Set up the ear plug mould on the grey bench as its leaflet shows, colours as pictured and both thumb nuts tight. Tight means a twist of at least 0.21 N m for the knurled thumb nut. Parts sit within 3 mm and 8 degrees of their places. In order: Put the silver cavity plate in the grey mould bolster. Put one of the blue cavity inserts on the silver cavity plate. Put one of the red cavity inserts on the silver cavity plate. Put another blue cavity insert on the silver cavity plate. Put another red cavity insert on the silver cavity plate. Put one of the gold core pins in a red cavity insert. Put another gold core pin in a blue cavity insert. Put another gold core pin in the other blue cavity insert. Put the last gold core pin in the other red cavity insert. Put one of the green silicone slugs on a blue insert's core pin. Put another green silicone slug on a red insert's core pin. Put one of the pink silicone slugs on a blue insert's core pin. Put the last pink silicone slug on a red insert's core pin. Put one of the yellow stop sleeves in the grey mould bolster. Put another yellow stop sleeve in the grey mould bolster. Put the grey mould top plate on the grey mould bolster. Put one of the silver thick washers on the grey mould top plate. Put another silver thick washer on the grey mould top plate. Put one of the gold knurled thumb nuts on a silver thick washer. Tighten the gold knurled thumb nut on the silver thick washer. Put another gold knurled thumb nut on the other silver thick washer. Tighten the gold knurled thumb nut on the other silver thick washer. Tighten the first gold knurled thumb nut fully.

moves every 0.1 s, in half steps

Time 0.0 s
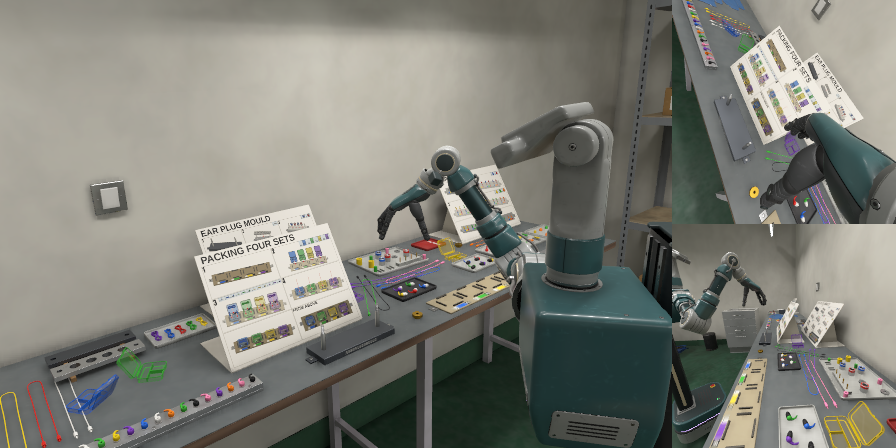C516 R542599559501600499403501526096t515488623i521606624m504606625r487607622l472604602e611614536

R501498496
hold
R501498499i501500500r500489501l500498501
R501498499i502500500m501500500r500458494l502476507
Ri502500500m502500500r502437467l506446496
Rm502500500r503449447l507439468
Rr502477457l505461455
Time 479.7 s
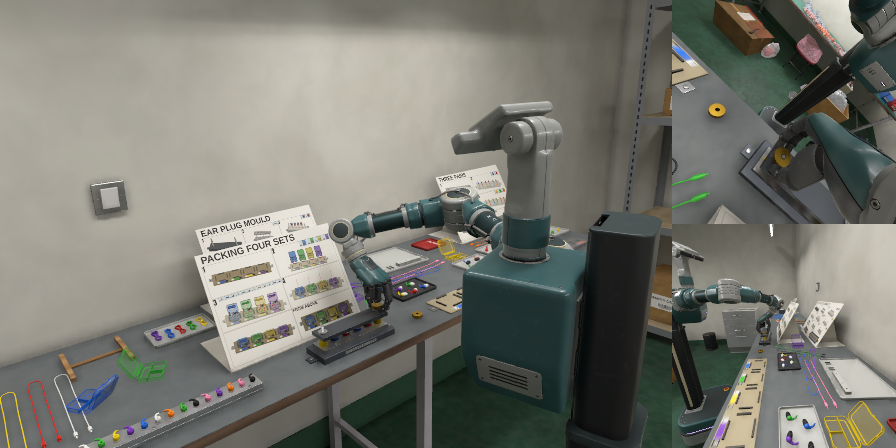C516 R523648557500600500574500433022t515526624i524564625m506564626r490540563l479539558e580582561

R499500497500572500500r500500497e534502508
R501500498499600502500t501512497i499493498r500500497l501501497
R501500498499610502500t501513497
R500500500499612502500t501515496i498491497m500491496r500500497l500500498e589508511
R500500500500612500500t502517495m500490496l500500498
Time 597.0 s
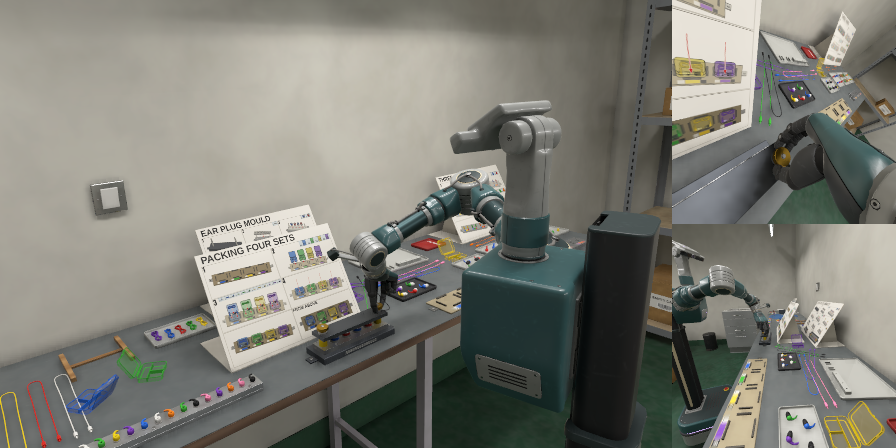C516 R522648557500600500536500593023t512527624i526563626m506566626r490543556l478542551e586571561

R505500498t500499500i499502500m500502500
Rt500499500i499501500m500503500
Rt501496500i499506500m500506500r500499501l500499501
Rt502490499i499513499m500510499r500499502
Rt503490500i499511500m500507500r500498506l500499504
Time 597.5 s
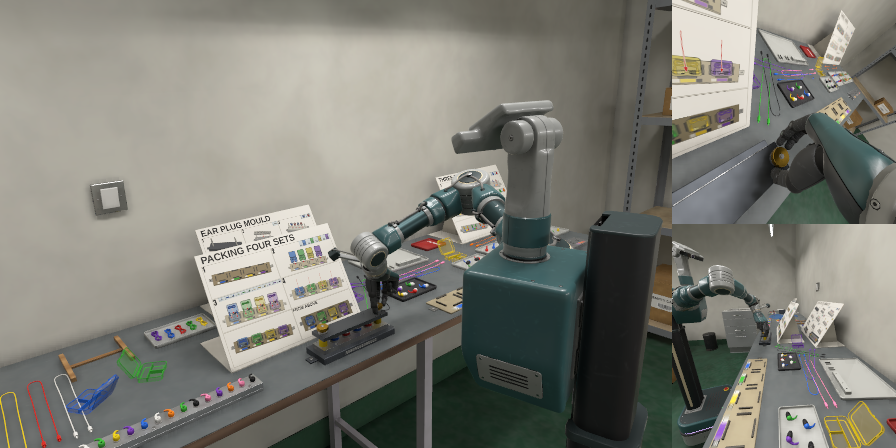C516 R523648557500600500537500593039t513519624i524573625m506575625r490542557l478541552e587571561

Rt502495500r500499504l500499504
Ri500501500r500499506l501499506
Rt500501500r500499505
Rt500501500l501499504
Rl500500502
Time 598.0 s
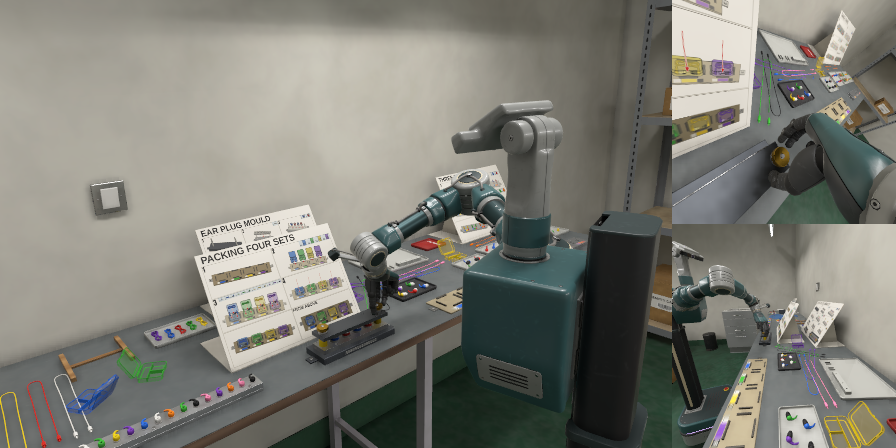C516 R523648557500600500537500593044t515517624i524576625m506577626r490540565l479539559e586571561

R499494497r500500501l500500501e499492497
R500476496
R502452494
R507428488
R513414480
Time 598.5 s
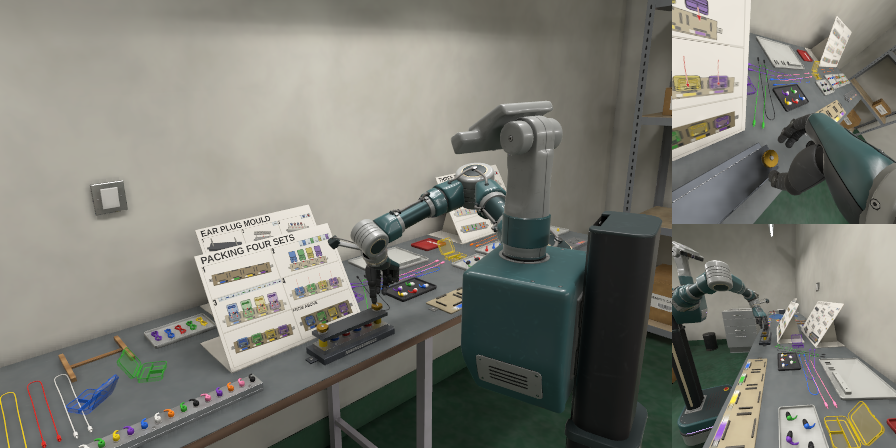C516 R524637556500600500537500593044t515517624i524576625m506577626r490540566l479539559e588567560

R522412470e526458490
R527420464e526440481
R523436467e521446481
R516452474
R508476486
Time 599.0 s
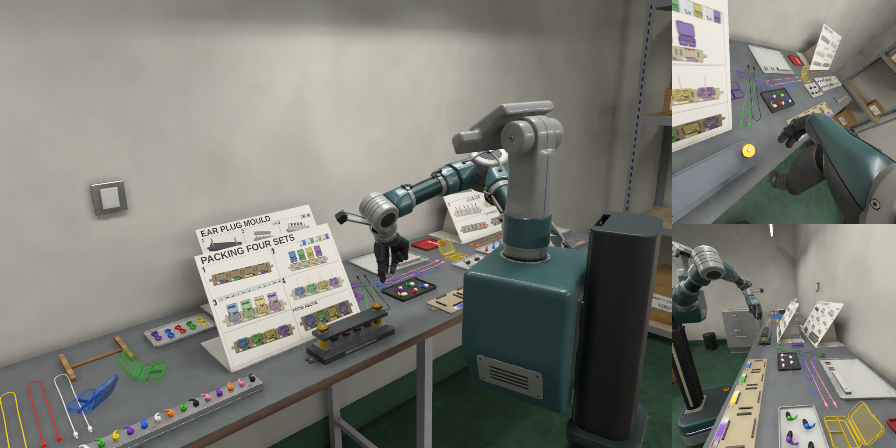C516 R529621549500600500537500593044t515517624i524576625m506577626r490540566l479539559e594556556

hold
R502500496
hold
hold
hold
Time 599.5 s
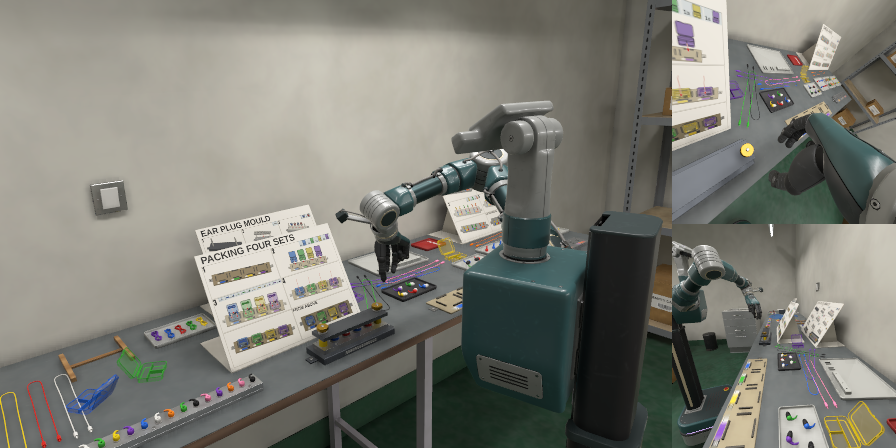C516 R529620549500600500537500593044t515517624i524576625m506577626r490540566l479539559e594555556

hold
hold
hold
hold
hold
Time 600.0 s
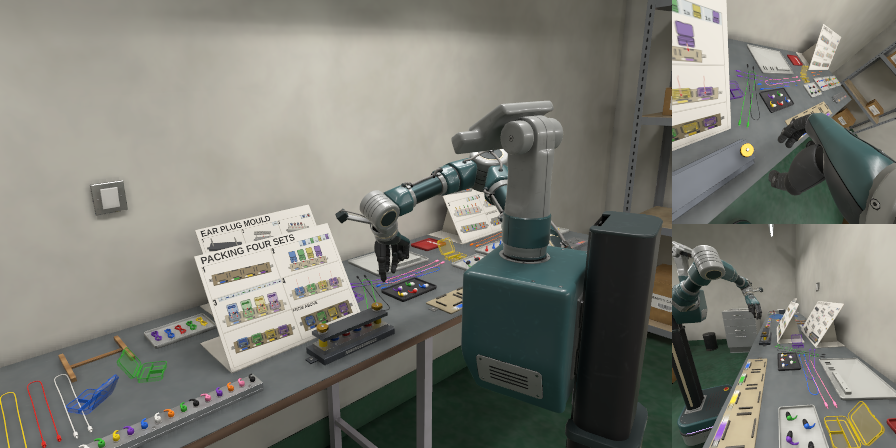C516 R529620549500600500537500593044t515517624i524576625m506577626r490540566l479539559e594555556

done
